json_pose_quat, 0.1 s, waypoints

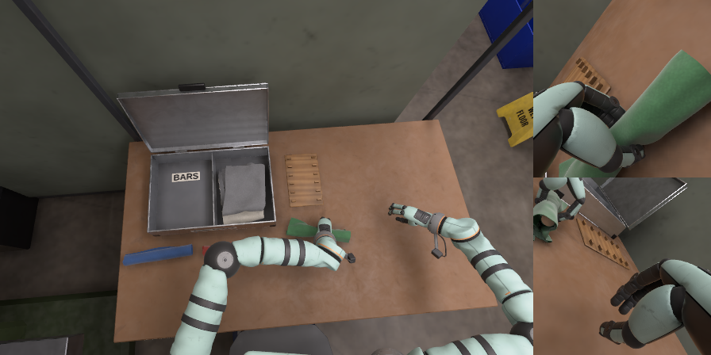R 493 -416 911, 23 26 -94, 63 70 34, 19, tips 13 23 105, 18 55 105, 4 55 106. L 472 -180 862, 0 0 -100, -99 16 0, 8, tips 13 -23 104, 20 -42 102, 6 -45 102. Base. Camera 303 27 1891, 34 -3 -94, -9 -100 0
{"right": {"position": [0.493, -0.416, 0.911], "rotation": [0.063, 0.353, 0.919, 0.163], "gripper": 0.019, "thumb": [0.013, 0.023, 0.105], "index": [0.018, 0.055, 0.105], "middle": [0.004, 0.055, 0.106]}, "left": {"position": [0.472, -0.180, 0.862], "rotation": [0.000, -0.649, 0.761, 0.001], "gripper": 0.008, "thumb": [0.013, -0.023, 0.104], "index": [0.020, -0.042, 0.102], "middle": [0.006, -0.045, 0.102]}, "base": [0.000, 0.000, 0.000]}

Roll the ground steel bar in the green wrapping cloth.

{"right": {"position": [0.493, -0.415, 0.912], "rotation": [0.062, 0.357, 0.918, 0.160], "gripper": 0.020, "thumb": [0.012, 0.023, 0.105], "index": [0.018, 0.056, 0.106], "middle": [0.004, 0.056, 0.106]}, "left": {"position": [0.470, -0.180, 0.860], "rotation": [0.002, -0.650, 0.760, 0.001], "gripper": 0.000, "thumb": [0.013, -0.026, 0.104], "index": [0.017, -0.034, 0.097], "middle": [0.005, -0.037, 0.097]}}
